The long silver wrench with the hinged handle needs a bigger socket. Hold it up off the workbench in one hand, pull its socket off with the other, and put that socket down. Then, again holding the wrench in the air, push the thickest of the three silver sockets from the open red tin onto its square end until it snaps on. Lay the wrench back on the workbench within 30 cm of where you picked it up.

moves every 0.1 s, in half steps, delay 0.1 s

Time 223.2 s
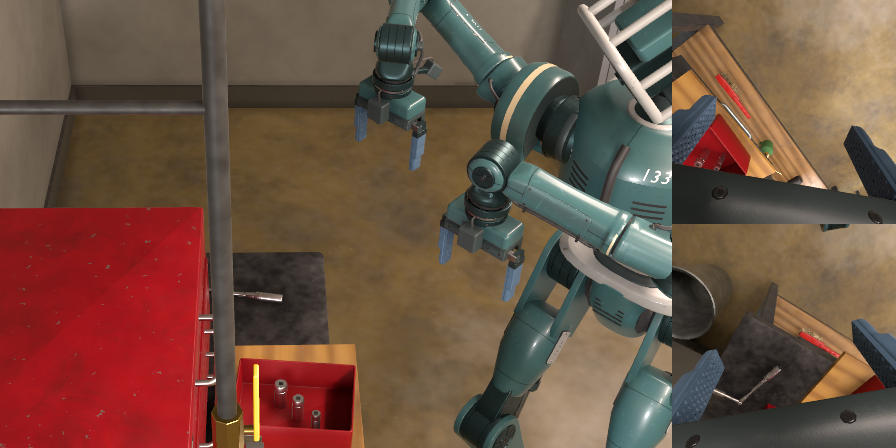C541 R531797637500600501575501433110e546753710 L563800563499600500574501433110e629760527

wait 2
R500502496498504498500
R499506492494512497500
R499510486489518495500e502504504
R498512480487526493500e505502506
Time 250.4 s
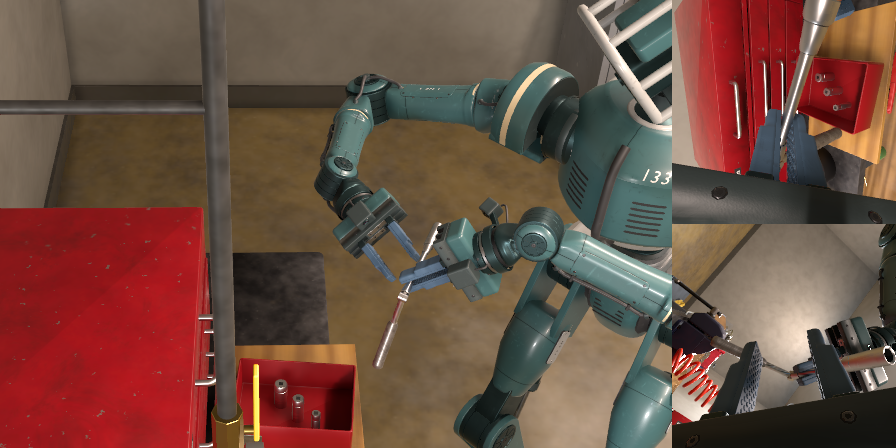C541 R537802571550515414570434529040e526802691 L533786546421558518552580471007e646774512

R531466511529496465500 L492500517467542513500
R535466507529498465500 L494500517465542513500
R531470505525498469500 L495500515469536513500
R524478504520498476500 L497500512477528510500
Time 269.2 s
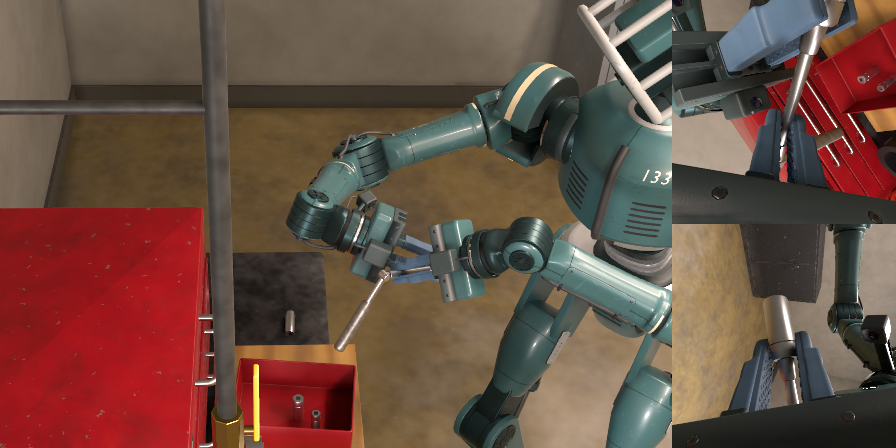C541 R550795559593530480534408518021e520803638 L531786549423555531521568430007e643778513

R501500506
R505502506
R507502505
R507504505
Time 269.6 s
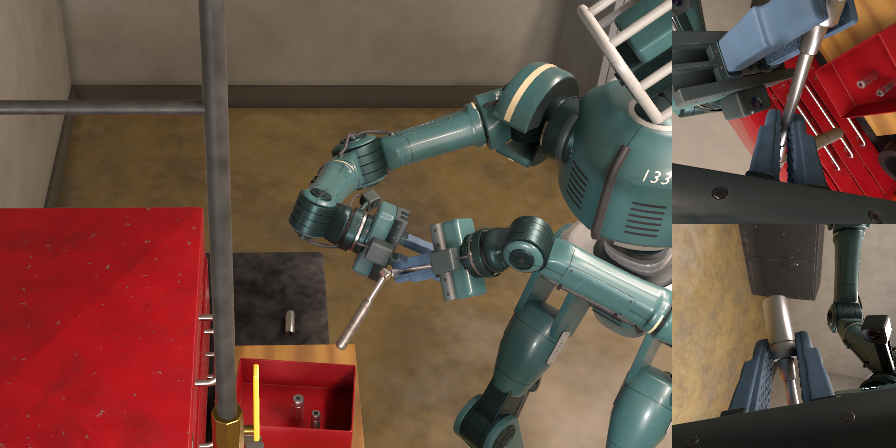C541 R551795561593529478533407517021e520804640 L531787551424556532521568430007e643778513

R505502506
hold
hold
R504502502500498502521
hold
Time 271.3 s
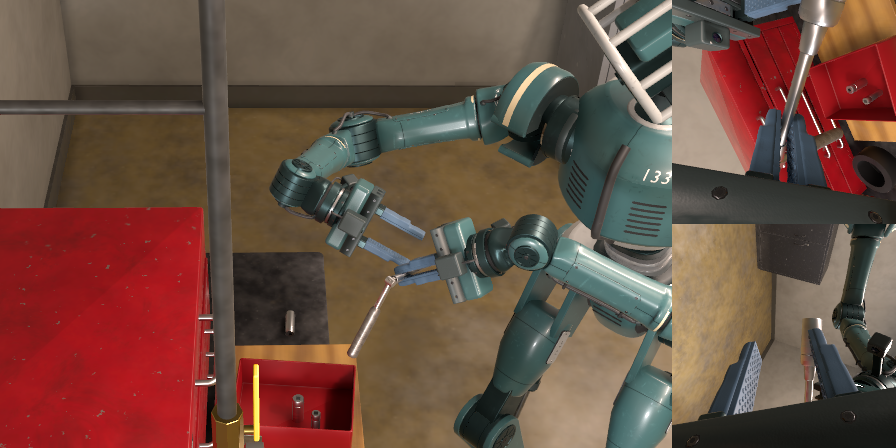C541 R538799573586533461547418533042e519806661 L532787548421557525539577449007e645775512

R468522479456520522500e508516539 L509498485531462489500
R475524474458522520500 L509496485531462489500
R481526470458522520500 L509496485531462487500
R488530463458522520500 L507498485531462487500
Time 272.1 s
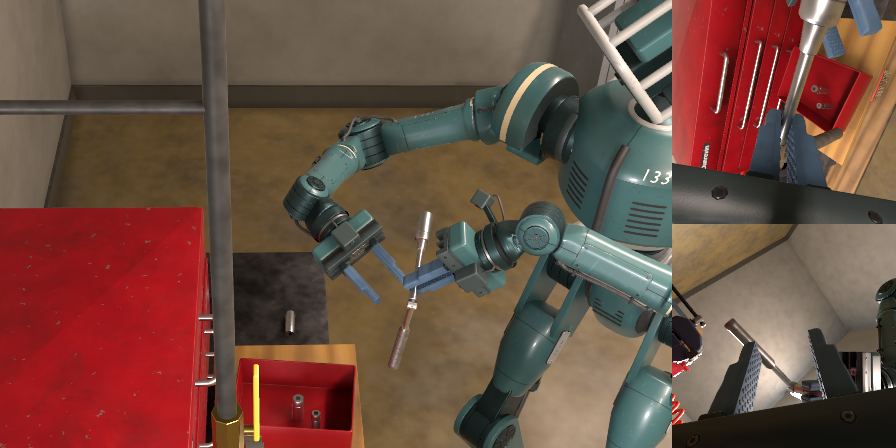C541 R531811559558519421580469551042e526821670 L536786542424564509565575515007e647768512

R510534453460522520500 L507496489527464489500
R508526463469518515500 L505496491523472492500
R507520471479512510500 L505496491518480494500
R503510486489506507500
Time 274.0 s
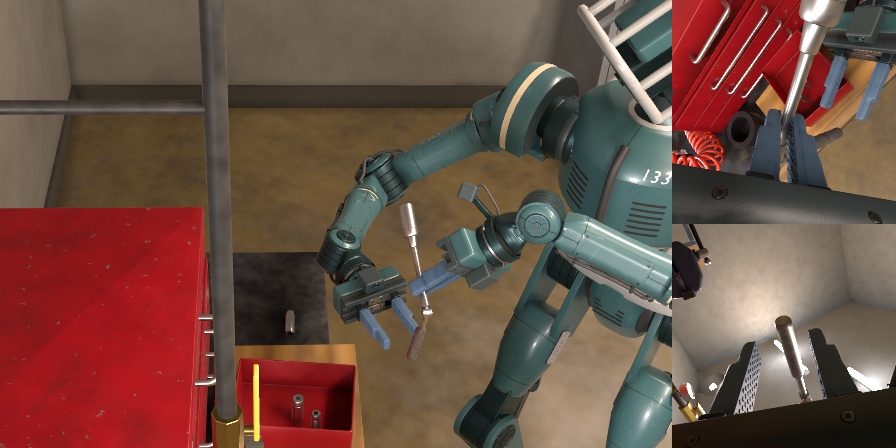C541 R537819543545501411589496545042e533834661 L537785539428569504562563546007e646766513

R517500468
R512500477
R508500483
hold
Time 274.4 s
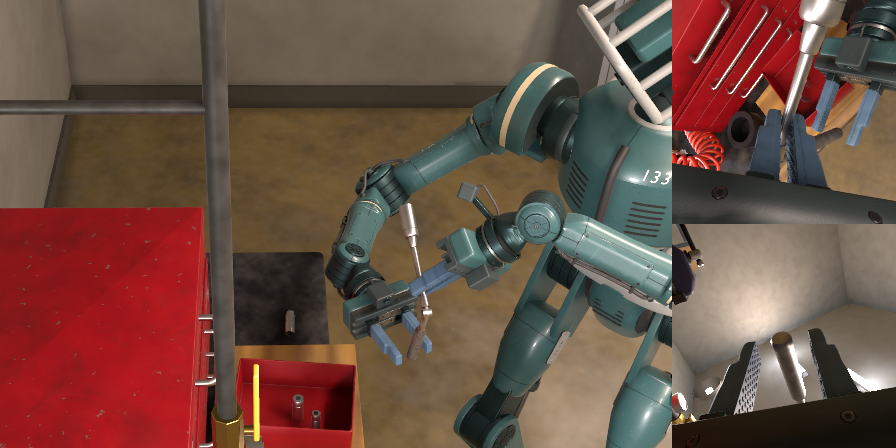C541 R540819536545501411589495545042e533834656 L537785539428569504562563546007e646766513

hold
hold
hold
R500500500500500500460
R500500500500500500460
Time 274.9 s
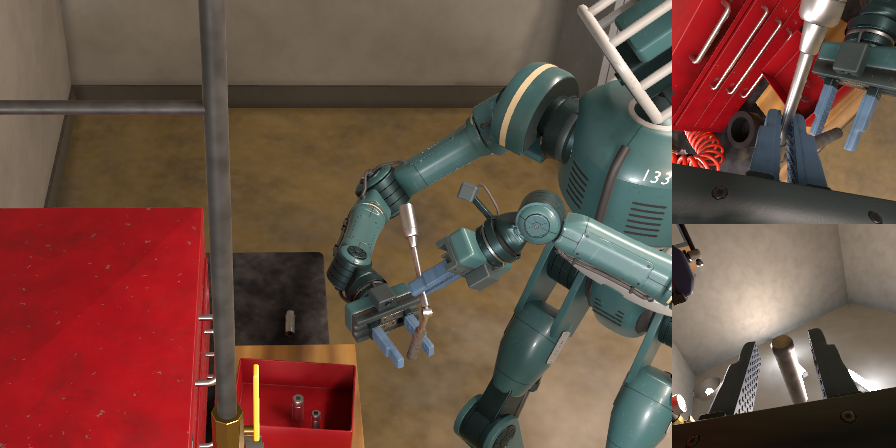C541 R540819536545502411589496545042e533834656 L537785539428569504562563546007e646766513

R502500500500500500460
R502500500500500500467
hold
hold
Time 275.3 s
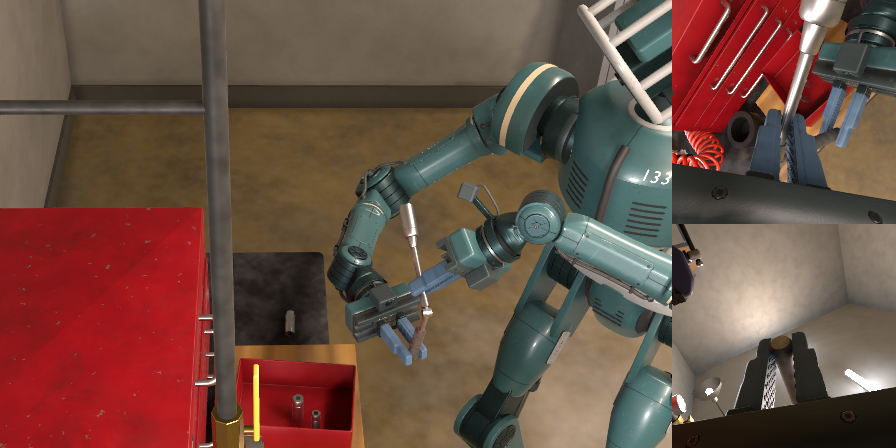C541 R541819536545502411589496545015e533834656 L537785539428569504562563546007e646766513

hold
L500498500
hold
hold
L500498500500500500527
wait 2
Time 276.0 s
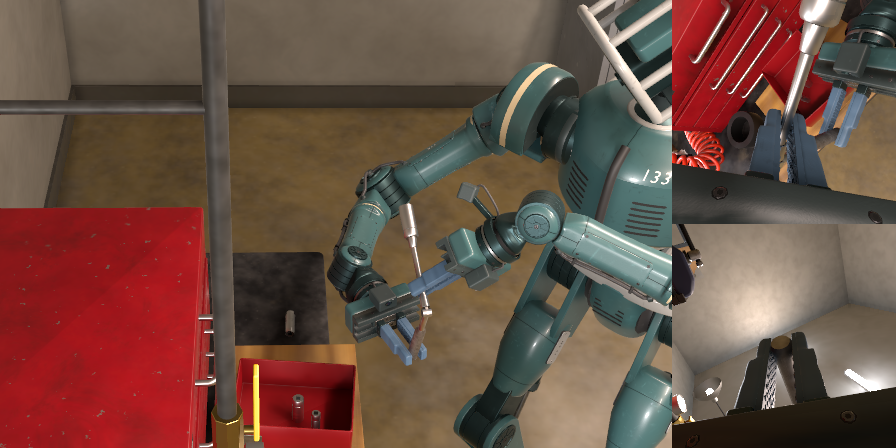C541 R541820536545502411589495545015e533834656 L537784539428569504562563546016e646766513

hold
hold
hold
L508494499
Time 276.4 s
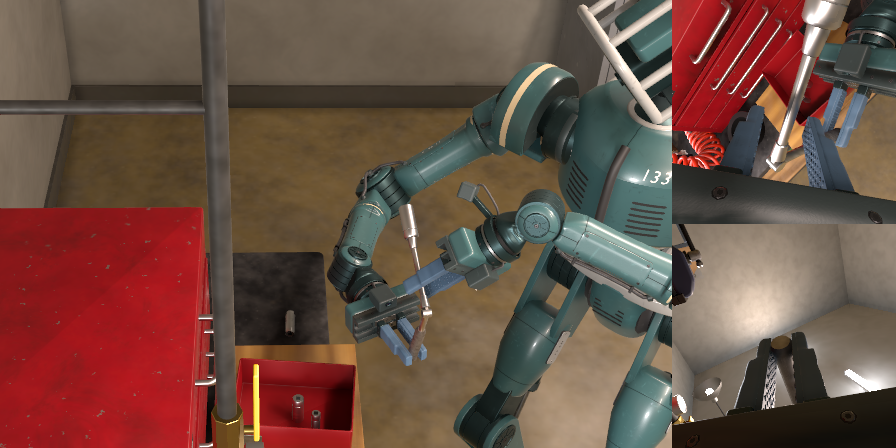C541 R541820536545502411589495545015e533834656 L537785539428569504563563546034e646766513

L522480500
R491500511502504504500 L538462498
R475504529507510511500e482476540 L552450497
R455508551512516519500e474458569 L552450497
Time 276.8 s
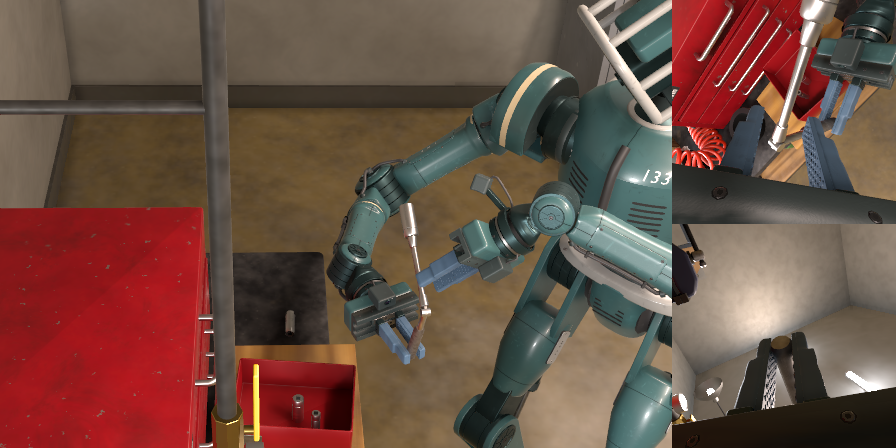C541 R538820538542505409591498542015e532832660 L544778539428569504562563546034e652763512

R440510570515522527500e472442589 L540464500
R430514583519526532500 L528474499
R426514587519526532500 L522478500
R424512588519526532500 L522478500
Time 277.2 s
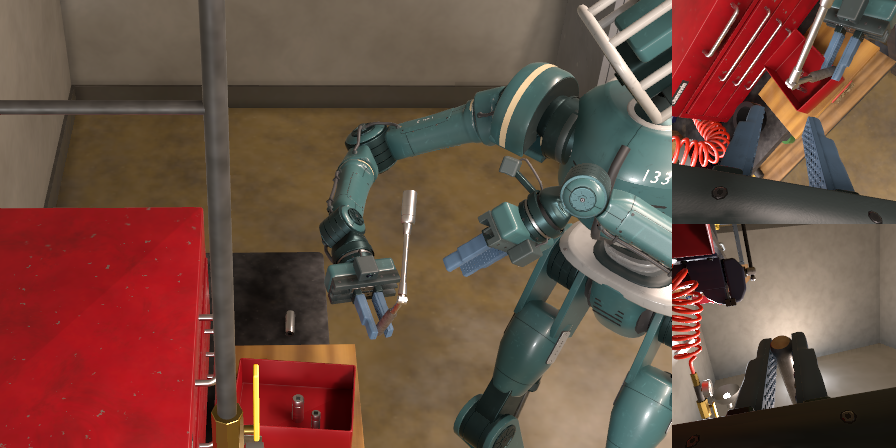C541 R523823555522524405596515526015e527818680 L551771538428569504562563546034e657760511

R424512586519526532500 L524478500
R424512586519528532500 L522478500
R422512588519528532500 L522478498
R424512588519526532500 L522480498
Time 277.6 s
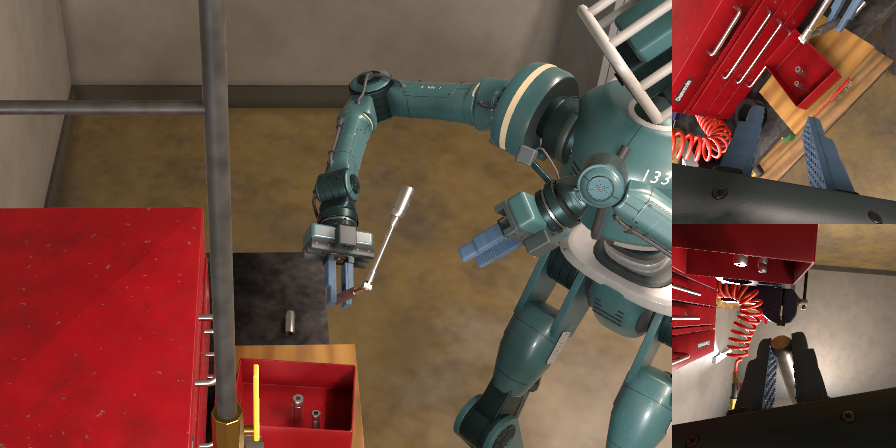C541 R507825574495539408593535510015e529801697 L556766538428569504563563546034e660759510

R422514590519528532500 L520482498
R420516592519528532500 L516484500
R422516590519528532500 L512488499
R422518590519528530500 L510490499
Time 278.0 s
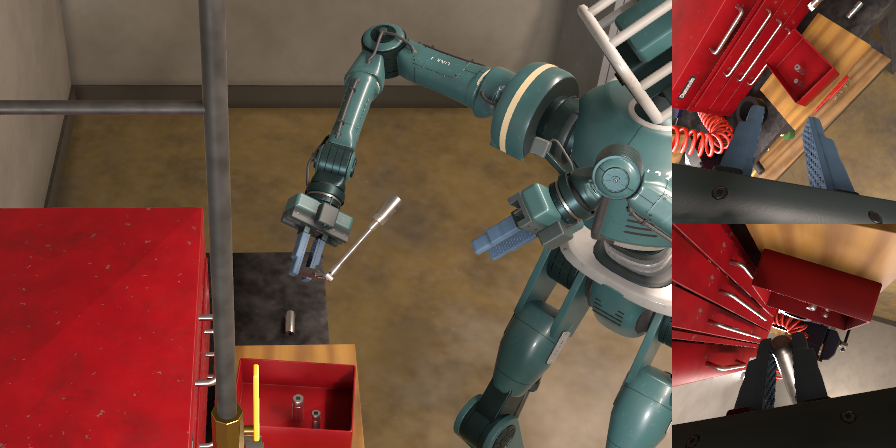C541 R490828594467548419582557500015e534783707 L560763538428569504563563546034e663757510

R426520585519526530500 L506494499
R422520588519526530500
R422522588519528530500
R422522592519528532500 L500500500
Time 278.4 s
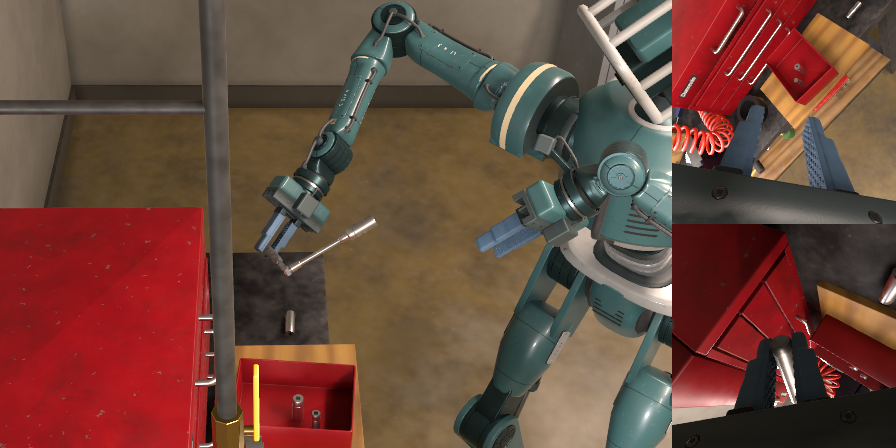C541 R474833613442548435566575496015e537777710 L560762538428569504563563546034e663757510

R424522592517528533500
R424520592517526531500
R424520592519526530500
R426520591519528532500
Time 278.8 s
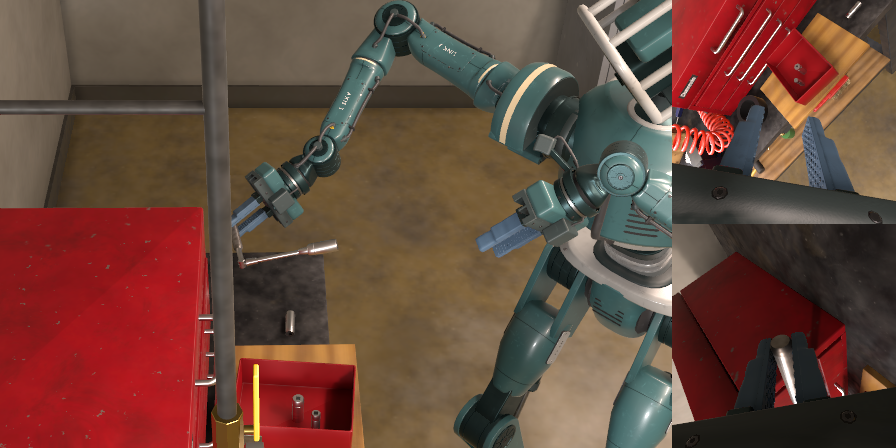C541 R458838633420540455546589498015e538779712 L560762538428569504563563546034e663757510

R428524589517528533500
R435540575515524527500
R448568543510516517500
R465580513505508510500
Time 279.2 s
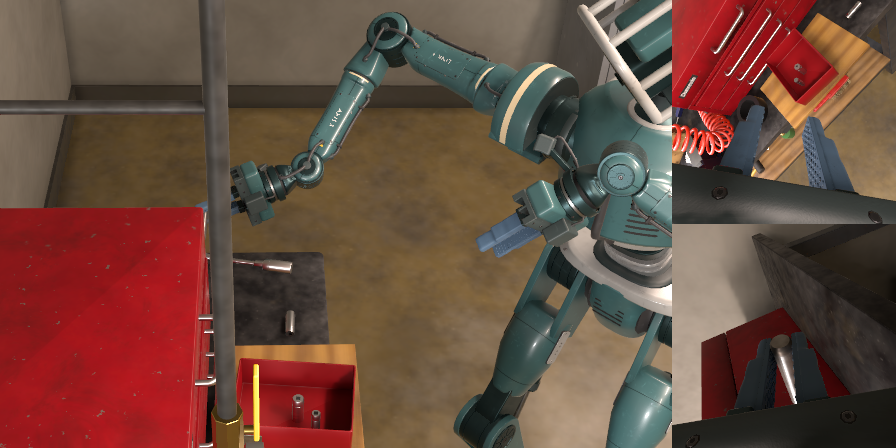C541 R444847648408527473527596503015e534786707 L560762538428569504563563546034e663757510

R480574496
R491556493
R497540492
R498528496
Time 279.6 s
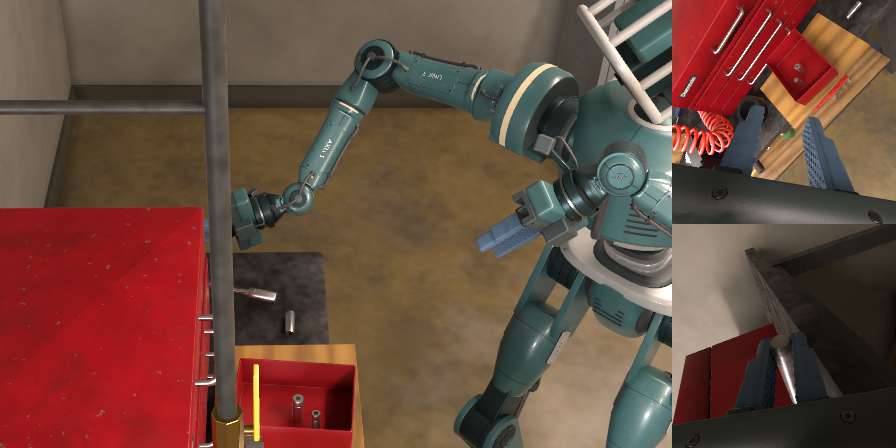C541 R441859647407525474525597504015e531795702 L560762538428569504563563546034e663757510

R498522498
R500516500500502500500
hold
L500500500
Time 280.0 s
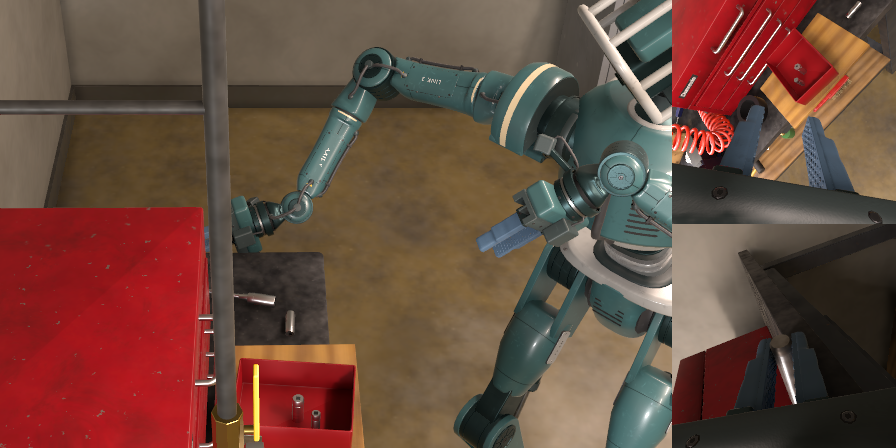C541 R441862647407525474525597503015e530797701 L561762538428569504563563546034e663757510

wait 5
L498502498
hold
hold
hold
R502506500502500500523
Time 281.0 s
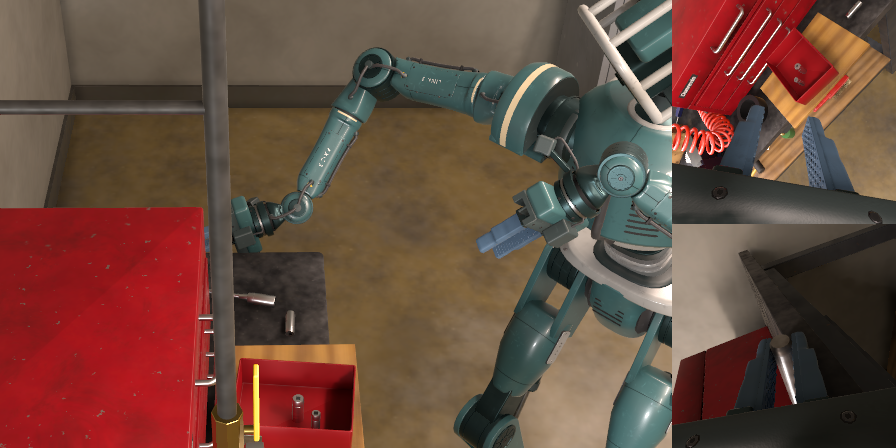C541 R441862647407525474525597503015e530797701 L560762538428569504563563546034e663757510

hold
hold
R500500500
hold
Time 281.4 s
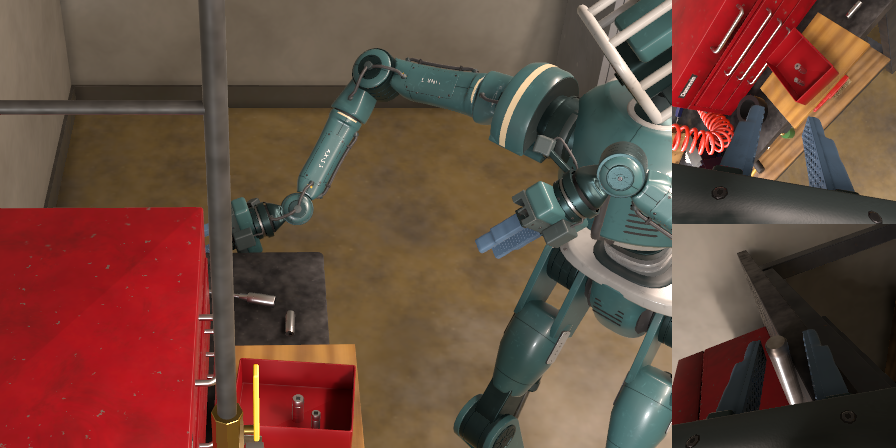C541 R441863647407525474525597503038e530798700 L560763538428569504563563546034e663757510

hold
R506498501
R518494504
R533490511
R548484514
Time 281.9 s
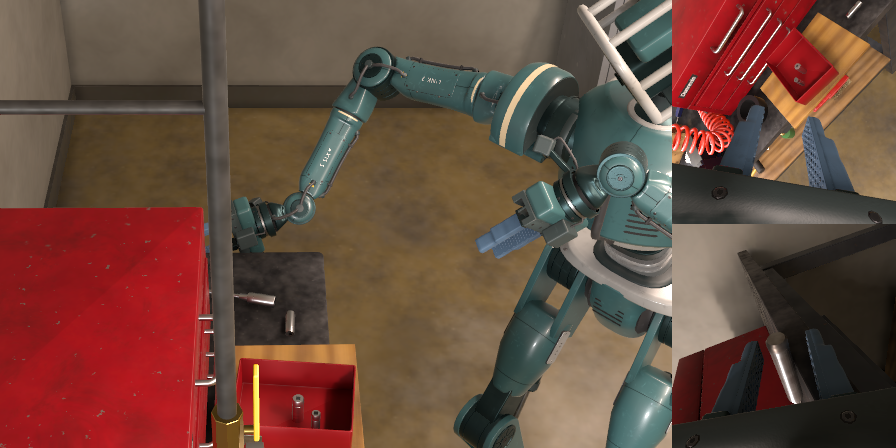C541 R444862647407525474525597503038e531795702 L560762538428569504563563546034e663757510

R556470517
R556456517
R552446515
R543442512e527452532
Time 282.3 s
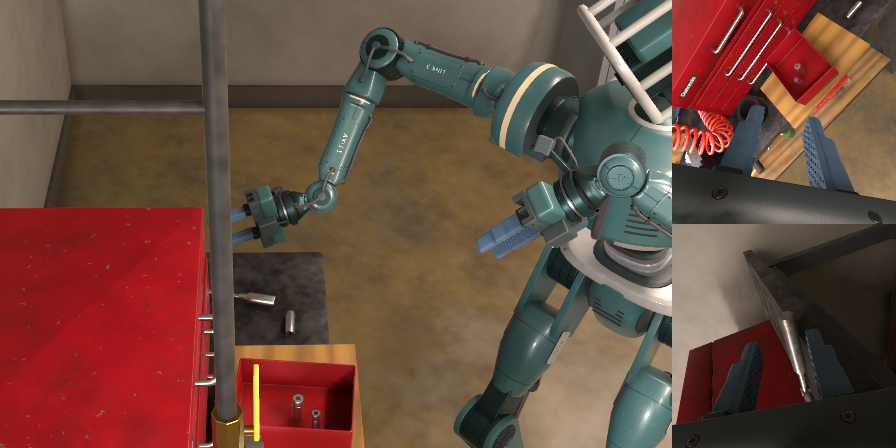C541 R455855651407525474525597503038e535785709 L560762538428569504563563546034e663757510

R533450507
R523462506
R512480503 L500500500
R504490500
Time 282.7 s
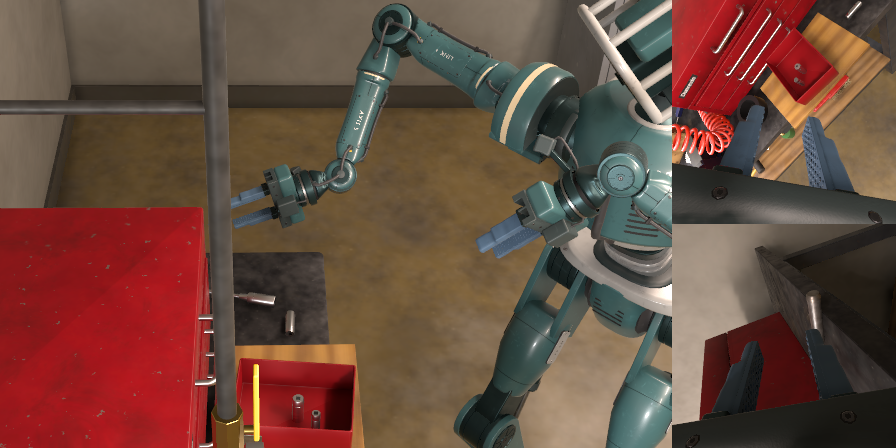C541 R462845653407525475526597503038e540778713 L560762538428569504563563546034e663757510

hold
hold
R500500500
hold
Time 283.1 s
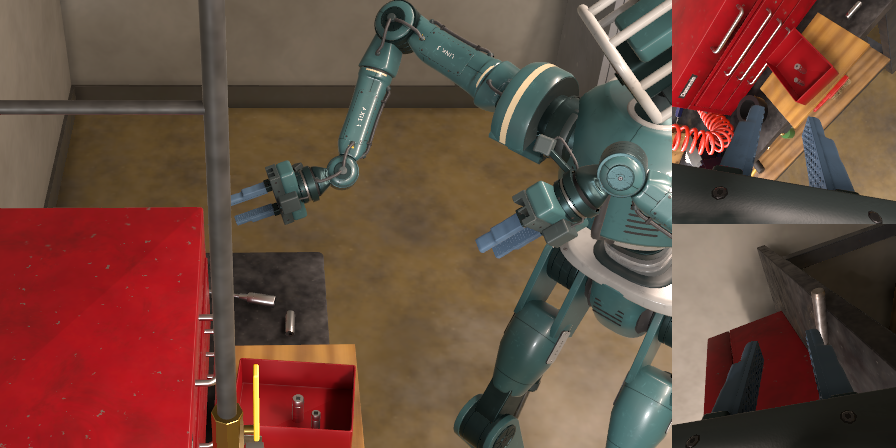C541 R462845653407525474525597503038e540778713 L560762538428569504563563546034e663757510

hold
hold
hold
hold
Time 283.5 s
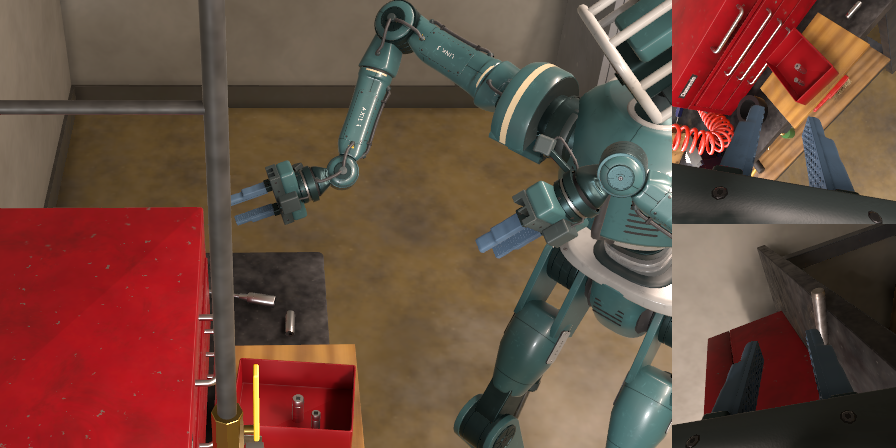C541 R462845653407525474525597503038e540778713 L560762538428569504563563546034e663757510

hold
hold
hold
hold
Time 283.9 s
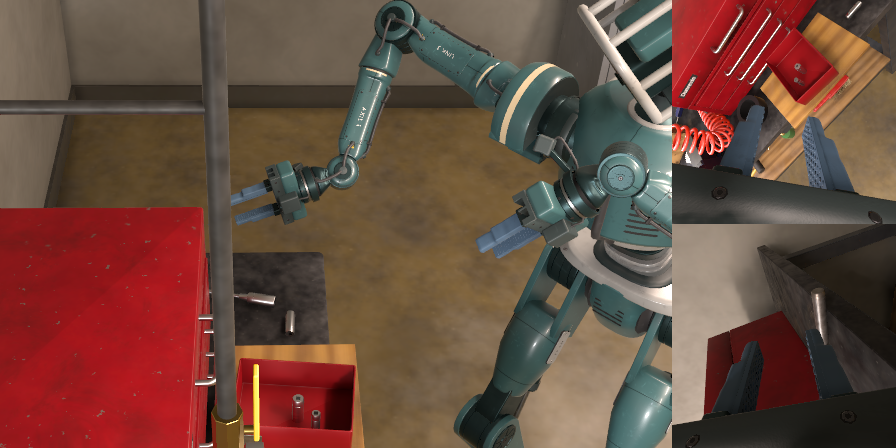C541 R462845653407525474525597503038e540778713 L560762538428569504563563546034e663757510

done
